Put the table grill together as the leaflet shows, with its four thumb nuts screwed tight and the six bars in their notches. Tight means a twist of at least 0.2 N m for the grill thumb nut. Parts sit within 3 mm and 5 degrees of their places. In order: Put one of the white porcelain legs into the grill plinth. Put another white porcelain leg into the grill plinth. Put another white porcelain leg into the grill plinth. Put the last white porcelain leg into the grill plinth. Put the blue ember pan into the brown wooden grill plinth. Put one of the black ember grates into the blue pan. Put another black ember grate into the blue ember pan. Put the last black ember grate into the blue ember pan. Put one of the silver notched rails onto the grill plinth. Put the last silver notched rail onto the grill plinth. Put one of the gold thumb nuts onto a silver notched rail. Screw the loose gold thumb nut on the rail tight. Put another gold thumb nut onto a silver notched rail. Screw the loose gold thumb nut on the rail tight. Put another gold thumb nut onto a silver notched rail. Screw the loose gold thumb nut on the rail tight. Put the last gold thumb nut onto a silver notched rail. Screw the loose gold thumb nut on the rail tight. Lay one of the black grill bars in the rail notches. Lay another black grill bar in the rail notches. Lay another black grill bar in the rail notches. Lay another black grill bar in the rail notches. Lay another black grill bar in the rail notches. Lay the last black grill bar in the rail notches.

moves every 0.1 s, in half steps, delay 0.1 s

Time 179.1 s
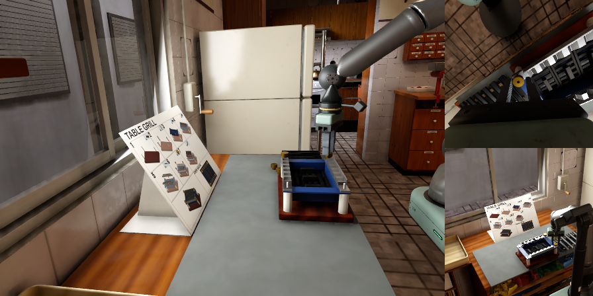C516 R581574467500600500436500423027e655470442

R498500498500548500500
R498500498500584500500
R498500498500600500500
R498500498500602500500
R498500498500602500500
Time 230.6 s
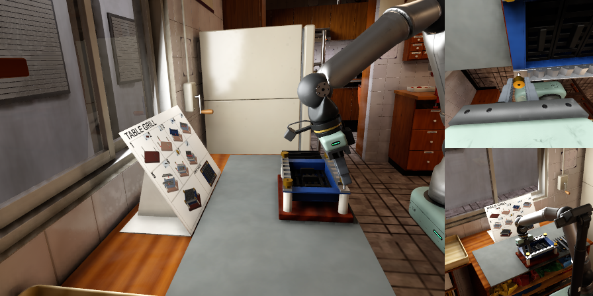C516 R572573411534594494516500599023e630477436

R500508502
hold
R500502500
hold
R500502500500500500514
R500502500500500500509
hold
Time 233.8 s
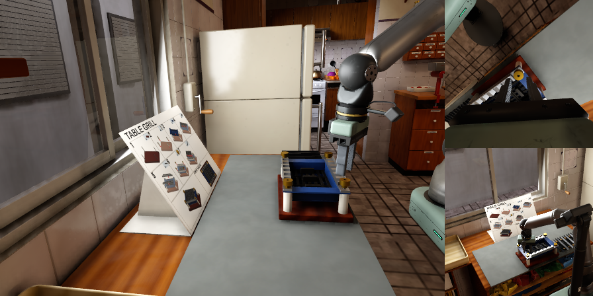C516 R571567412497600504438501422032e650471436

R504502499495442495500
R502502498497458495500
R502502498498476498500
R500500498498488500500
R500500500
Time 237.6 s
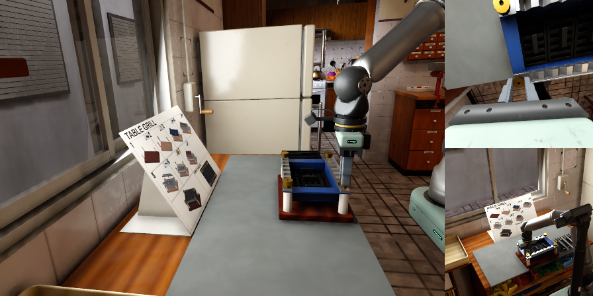C516 R572574411500600500537500593023e647471435

R502500500500608500500
R502500500500606500500
R500500500500606498500
R500500498500608498500
R500500498500608500500
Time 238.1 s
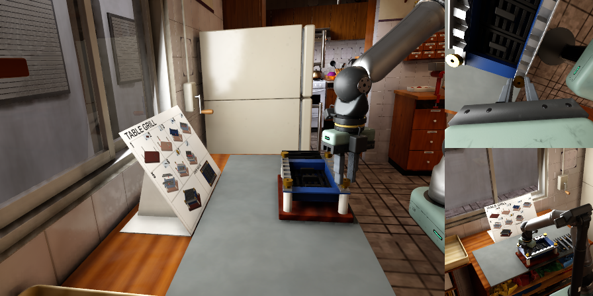C516 R572574411500600500599500516023e647471434

R500500500500606500500
R500500500500606500500
R500500500500600500500
R500500500500562500500
R500500500500520500500
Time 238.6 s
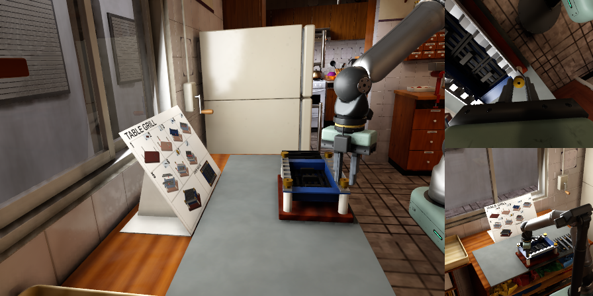C516 R572574411500600500566500425023e648471434

hold
hold
R500500500500496500514
R500500500500486500505
R500500500500452500500
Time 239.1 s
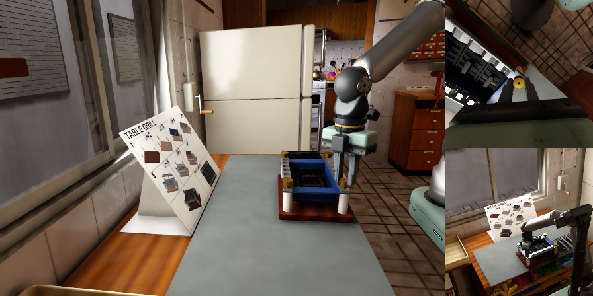C516 R572574411500600500560500420025e648471434

R500498500500416500500
R500498500500402500500
R500498500500400500500
R500500500500398500500
R500500500500398500500
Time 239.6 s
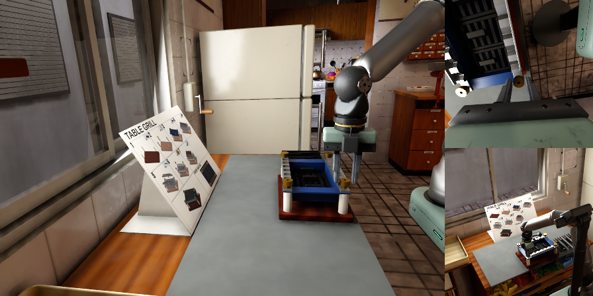C516 R572574411500600500598500481028e648471434

R500500500500400500500
R500500500500400500500
R500500500500398500500
R500500500500400500500
R500500500500400498500
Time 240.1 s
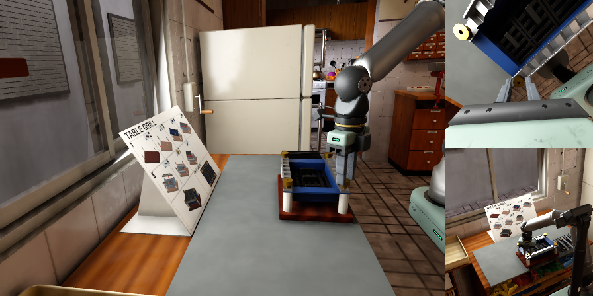C516 R572574411500600500570500571028e648471435

R500500500500398498500
R500500500500400500500
R500500500500400500500
R500500500500398500500
R500500500500398500500
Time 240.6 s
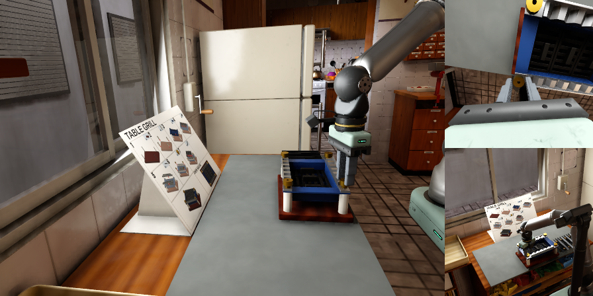C516 R572574411500600500481500598028e647471435

R500500500500400500500
R500500500500400500500
R500500500500400500500
R500500500500400500500
R500500500500398500500
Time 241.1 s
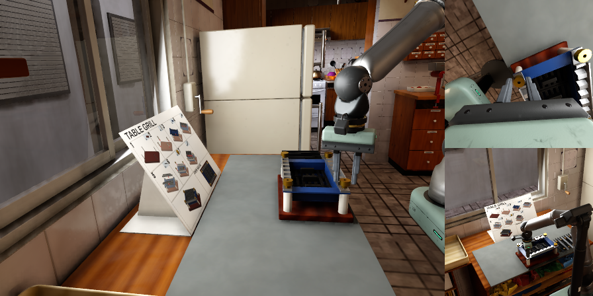C516 R572574411500600500408500540028e647471436

R500500500500398500500
R500500500500400500500
R500500500500400500500
R500500500500398500500
R500500500500406500500
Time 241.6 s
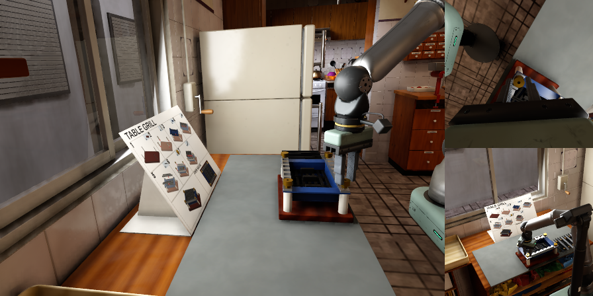C516 R572574411500600500416500446028e647471437

R500500500500442500500
hold
hold
hold
R500500500500504500486
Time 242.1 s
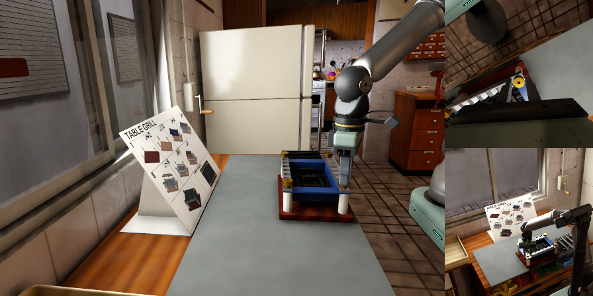C516 R572574411500600500448500415028e647471437

R500500500500514500500
R500500500500552500500
R500500500500590500500
R500500500500604500500
R500500500500606500500
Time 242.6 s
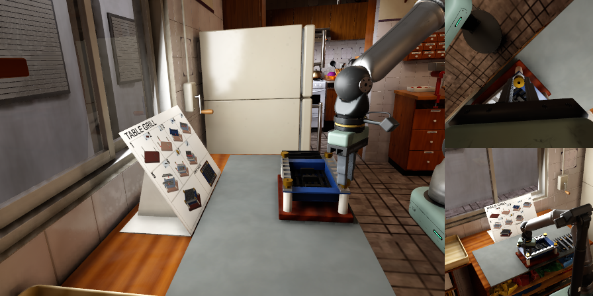C516 R572574411500600500420500441023e647471437

R500500500500608500500
R500500500500608500500
R500500500500608500500
R500500500500608500500
R502500500500608500500
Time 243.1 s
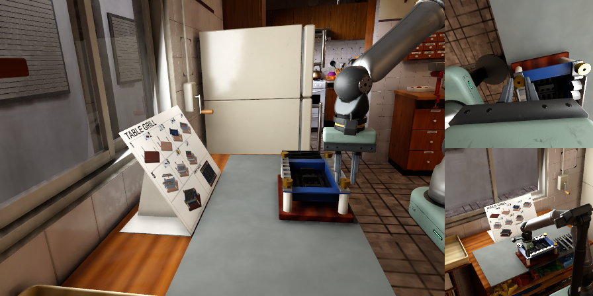C516 R572574411500600500408500539023e647471436

R502500500500608500500
R500500500500608500500
R500502500500608500490
R500502500500608500500
R500502500500608500500
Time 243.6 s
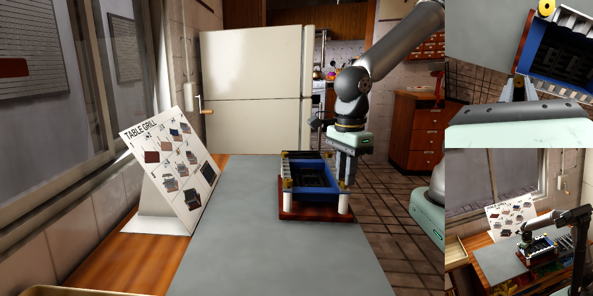C516 R572574411500600500487500599022e647471435

R500502500500608500500
R500502500500608500500
R500502500500608500500
R500502500500608500500
R500502500500608500500
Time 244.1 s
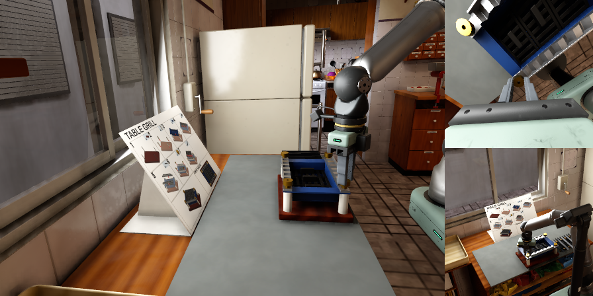C516 R572574411500600500579500561022e647471434

R500502500500608500500
R500502500500608500500
R500502500500608500500
R500502500502606500500
R500502500502600500500
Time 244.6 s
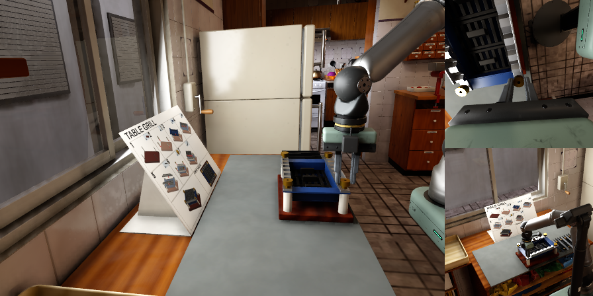C516 R572574411500600500593500463022e648471434

R500502500500562500500
R500502500500520500500
hold
R500502500500500500500
R500502500500498500514
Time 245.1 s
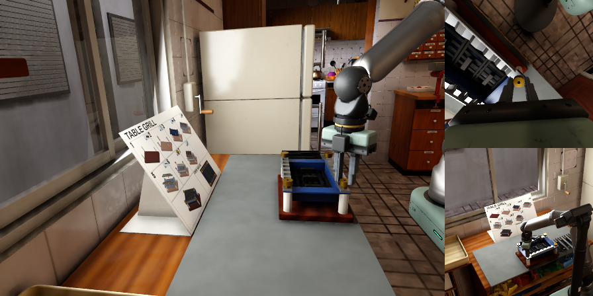C516 R572574411500600500565500424022e648471433

R500502500500496500507
R500500500500486500500
R500498500500450500500
R500498500500416500500
R500500500500402500500
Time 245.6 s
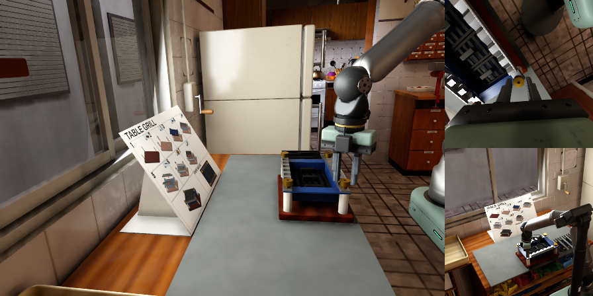C516 R572574411500600500583500444029e648471434

R500500500500398500500
R500500500500398500500
R500500500498400500500
R500500500498400498500
R500500500500398500500
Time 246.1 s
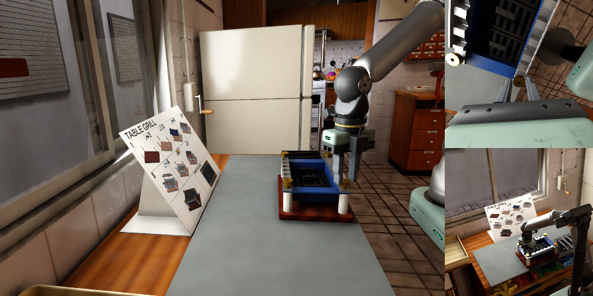C516 R572574411500600500593500537029e648471434

R500500500500398500500
R502500500500400500500
R500500500500400500500
R500500500500398500500
R500500500500400500500
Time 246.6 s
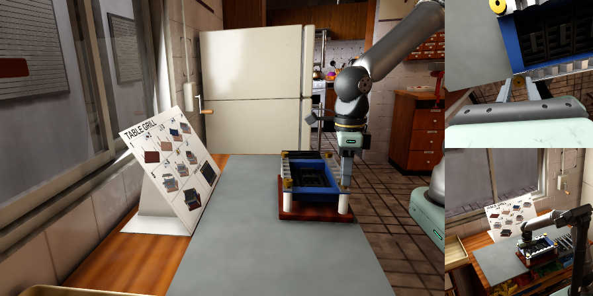C516 R572574411500600500522500598029e647471435

R500500500500400500500
R500500500500398500500
R500500500500398500500
R500500500500400500500
R500500500500400500500
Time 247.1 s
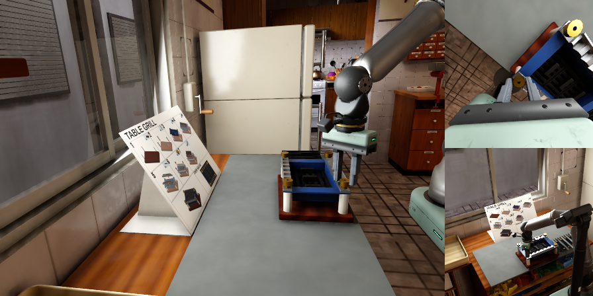C516 R572574411500600500431500572029e647471435

R500500500500400500500
R500500500500400500500
R500500502500398500500
R500500500500398500500
R500500500500400500500
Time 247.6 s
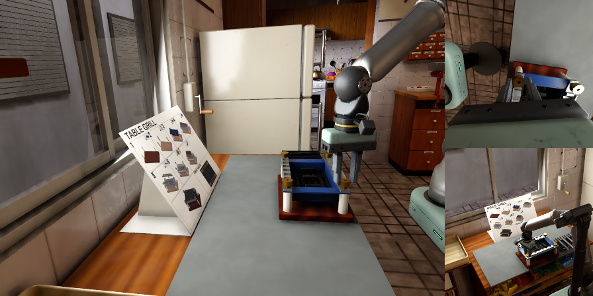C516 R572574411500600500401500484029e647471436

R500500500500400500500
R500500500500400500500
R500500500500398500500
R500500500500398500500
R500500500500406500500
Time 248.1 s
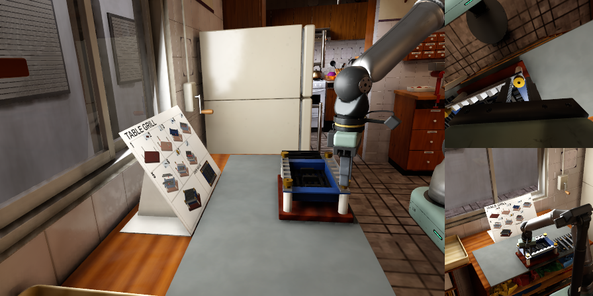C516 R572574411500600500458500409029e647472437

R500500500500442500500
R500500500
hold
hold
hold
R500500500500504500485
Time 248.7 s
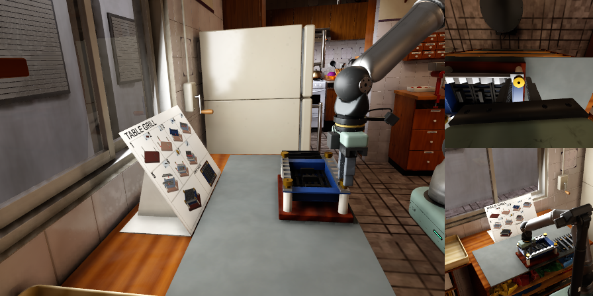C516 R572574411500600500492500400029e647472437

R500500500500514500500
R500500500500548500500
R500500500500584500500
R500500500500598500500
R500500500500600500500
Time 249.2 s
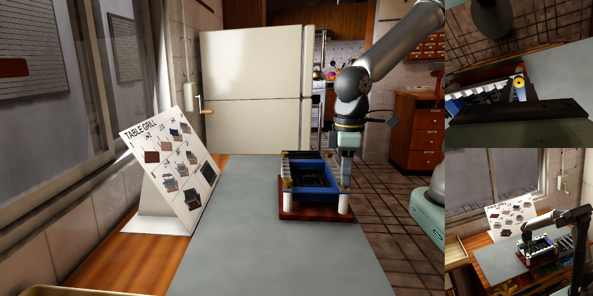C516 R572574411500600500457500410022e647472437

R500500500500602500500
R500500500500602500500
R500500500500600500500
R500500500500600500500
R500500500500602500500
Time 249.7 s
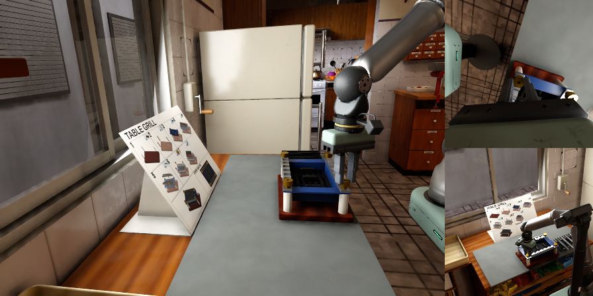C516 R572574411500600500401500484022e647471436

R500500500502600500500
R502500500502600500500
R502500500500602500500
R502500500500602500500
R502500500500600500500
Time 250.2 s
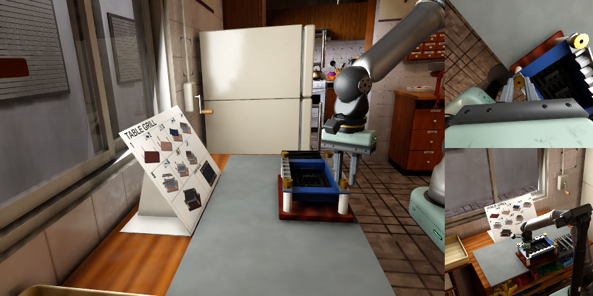C516 R572574411500600500432500573022e647471435

R502500500500600500500
R502500500500602500500
R502500500500600500500
R502500500500600500500
R502500500500602500500
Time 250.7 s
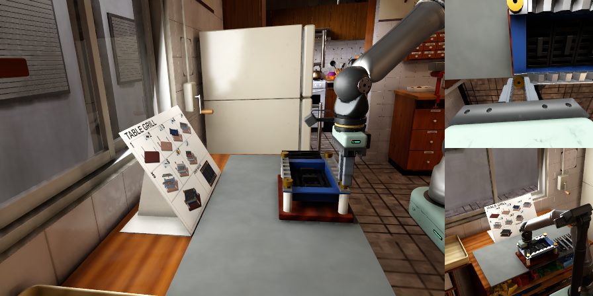C516 R572574411500600500522500598022e647471435

R502502500500602500500
R502502500500600500500
R502502498500600500500
R502502498500602500500
R500502498500602500500
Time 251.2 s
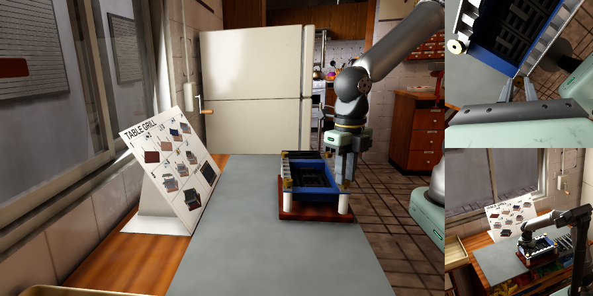C516 R572574411500600500593500537022e648471434

R500502498500600500500
R500502498500600500500
R500502498500600500500
R500502500500594500500
R500502500500558500500
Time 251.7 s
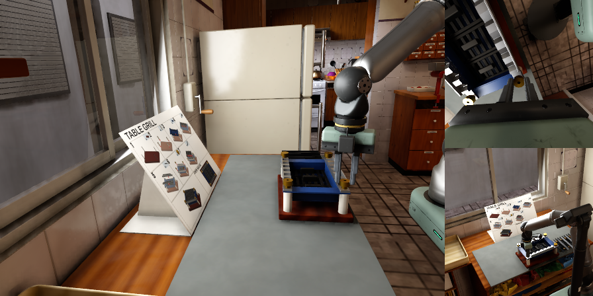C516 R572574411500600500583500444022e648471434

R500502500500520500500
hold
hold
R500500500500494500515
R500500500500484500507
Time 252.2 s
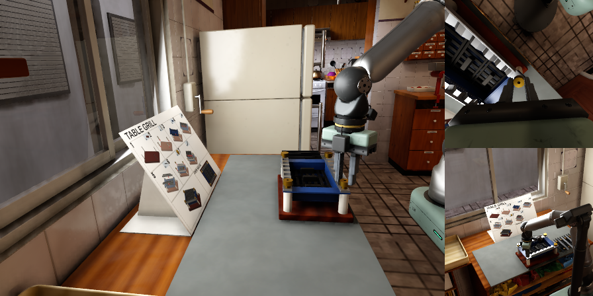C516 R572574411500600500565500424022e648471433

R500500498500452500500
R500498498500416500500
R498498500500402500500
R498498502500400500500
R500500500500398500500
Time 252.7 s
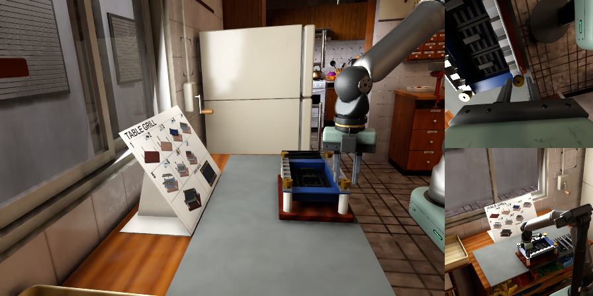C516 R572574411500600500595500470029e648471434

R500500500500398500500
R500500500500398498500
R500500500500400498500
R500500500498400500500
R500500500498398500500
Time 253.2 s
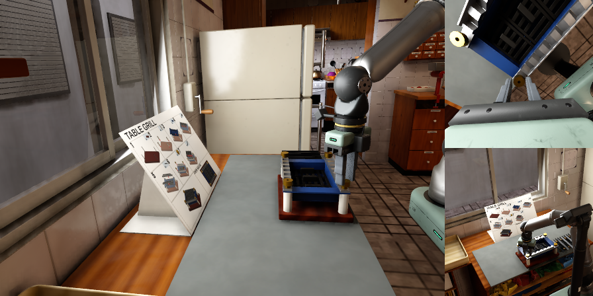C516 R572574411500600501578499562029e647471434

R500500500500400500500
R500500500500400500500
R500500500500398500500
R500500500500398500500
R500500500500400500500
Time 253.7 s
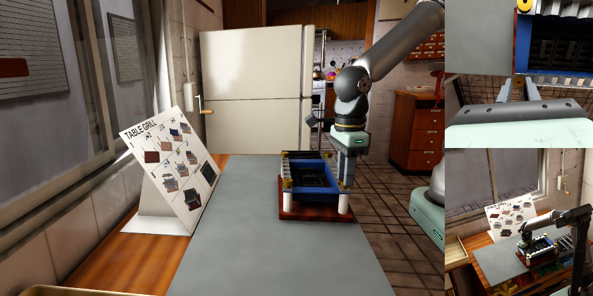C516 R572574411500600500492500600029e647471435

R500500500500400500500
R500500500500400500500
R500500500500400500500
R500500500500398500500
R500500500500398500500
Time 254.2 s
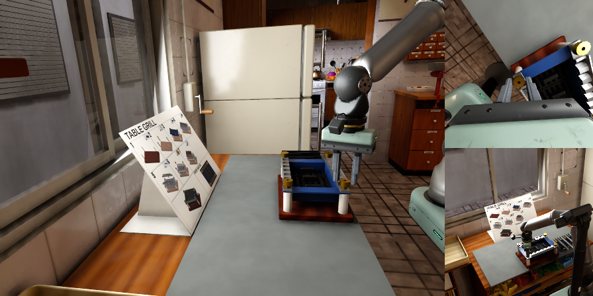C516 R572574411500600500413500550029e647471436

R500500500500400500500
R500500500500400500500
R500500500500398500500
R500500502500398500500
R500500500500400500500
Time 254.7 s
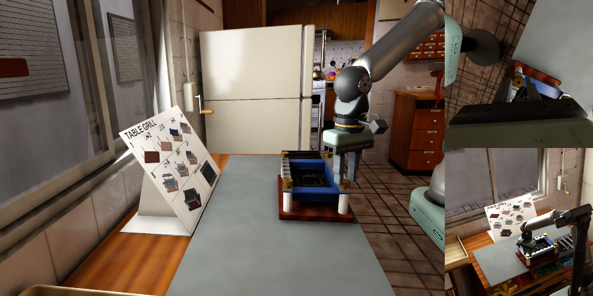C516 R572574411500600500410500455029e647471436

R500500500500400500500
R500500500500398500500
R500500500498406500500
R500500498498442500500
R500500500
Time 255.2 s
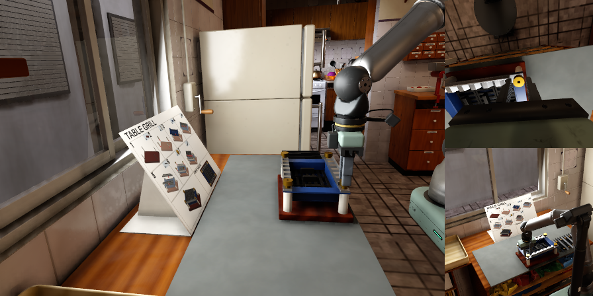C516 R572574411500600500484500401029e646472437

hold
hold
R500500500500504500485
R500500500500514500500
R500500500502548500500
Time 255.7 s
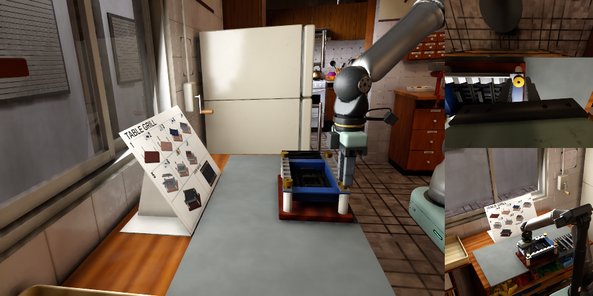C516 R572574411500600500492500400022e647472437

R500500500502584500500
R500500500500600500500
R500500500500602500490
R500500498500600500500
R500500498500600500500
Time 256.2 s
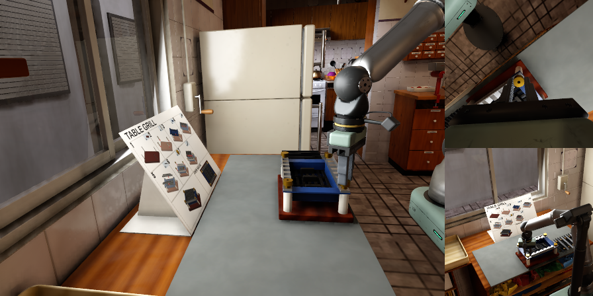C516 R572574411500600500426500432022e647471437

R500500500500602500500
R500500500500602500500
R500500500500602500500
R500500498500600500500
R500500498500600500500
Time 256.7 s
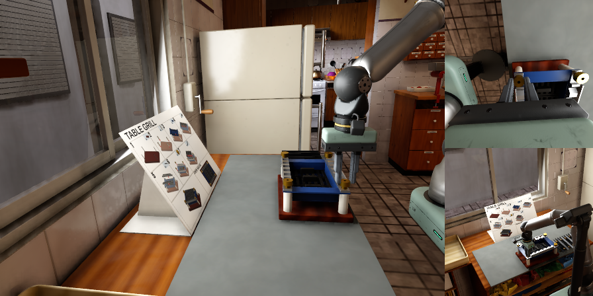C516 R572574411500600500403500523022e647471436

R500500500500602500500
R500500500500602500500
R500500500500602500500
R500500500500600500500
R500500500500600500500
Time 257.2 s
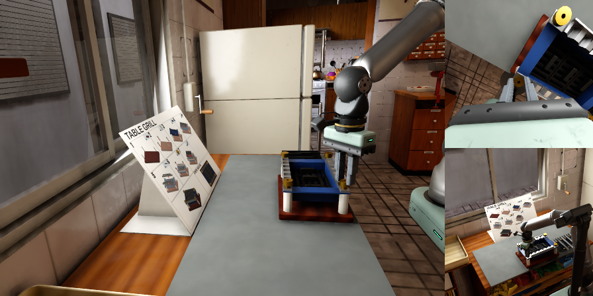C516 R572574411500600500465500594022e647471435

R500500500500602500500
R500500500500602500500
R500500500500602500500
R500500500500600500500
R500500500500600498500
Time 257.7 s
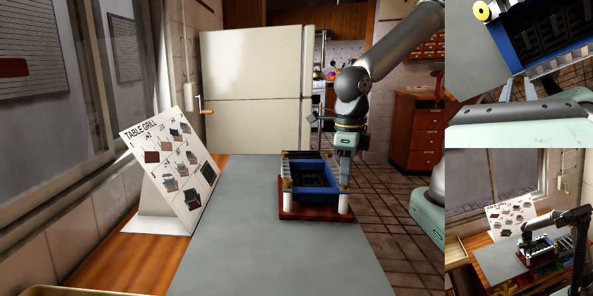C516 R572574411500600500558500581022e648471435

R500500500500602498500
R500502500500602500500
R500502500502600500500
R500502500502602500500
R500502500500602500500
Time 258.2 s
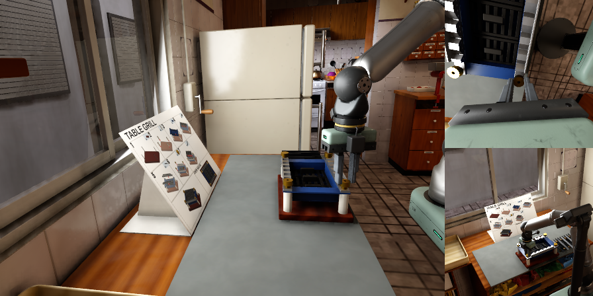C516 R572574411500600500600500498022e647471434

R500502500500600500500
R500502500500594500500
R500502500500558500500
R500502500500520500500
hold
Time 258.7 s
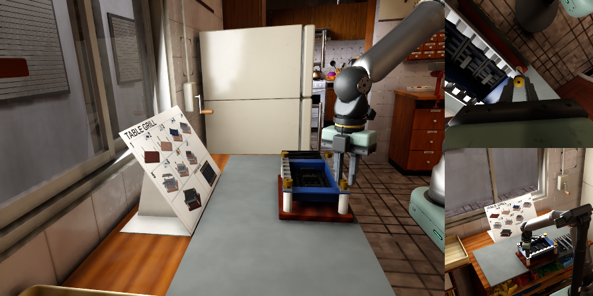C516 R572574411500600500566500425022e648471433

hold
R500500500500496500514
R500500500500484500507
R500500500500450500500
R500500500500416500500
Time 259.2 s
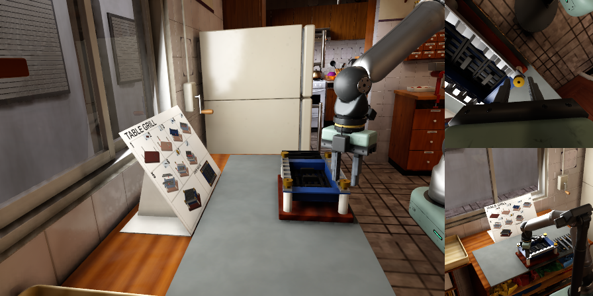C516 R572574411500600500568500427029e648471433

R500500500500402500500
R500498500500400500500
R500498500500398500500
R500500500500398500500
R500500500500400500500
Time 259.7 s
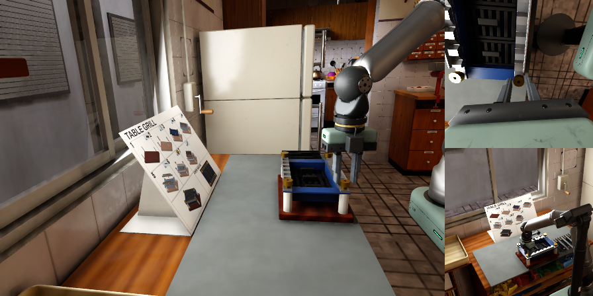C516 R572574411500600500600500508029e648471434

R500500500500400498500
R500500500500400498500
R500500500498400500500
R500500500498398500500
R500500500500398500500
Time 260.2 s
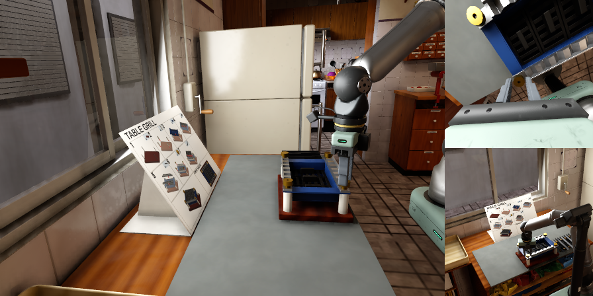C516 R572574411500600500550500587029e647471435

R500500500500400500500
R500500500500400500500
R500500500500398500500
R500500500500398500500
R500500500500400500500
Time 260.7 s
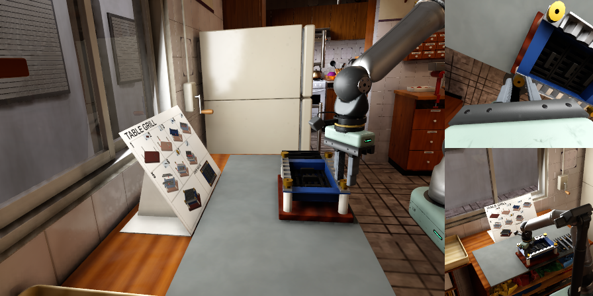C516 R572574411500600500456500590029e647471435

R500500500500400500500
R500500500500398500500
R500500500500398500500
R500500500500400500500
R500500500500400500500
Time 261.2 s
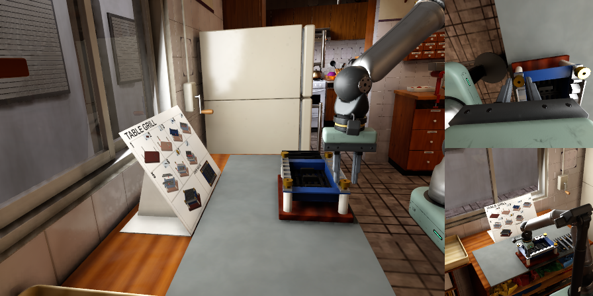C516 R572574411500600500401500513029e647471436

R500500500500398500500
R500500500500398500500
R500500500500400500500
R500500500500400500500
R500500500498400500500
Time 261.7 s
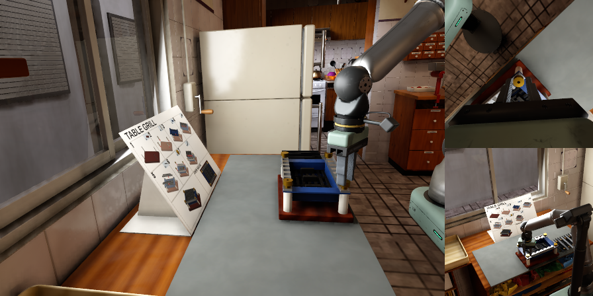C516 R572574411500600501433500426029e647472437

R500500500498406500500
R500500500500442500500
hold
R500500500500498500500
hold
